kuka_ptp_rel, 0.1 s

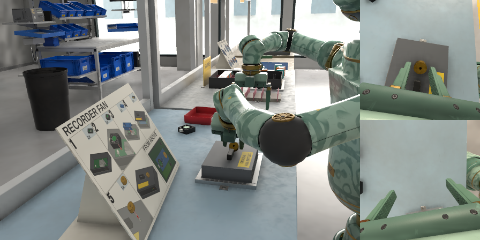R joints 120 67 -104 130 -115 108 -54, 379 -278 1005, -1 0 -100, -99 16 1, 110. L joints 89 32 -86 108 113 -65 -14, 441 -14 957, -5 -61 -79, -98 19 -8, 40. Torso joints 293. Camera 449 990 1350, 14 -94 -30, -99 -14 -3

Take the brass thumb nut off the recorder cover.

L: PTP_REL {A1 -0.09, A2 -0.13, A3 -0.05, A4 -0.13, A5 -0.13, A6 0.09, A7 -0.04}
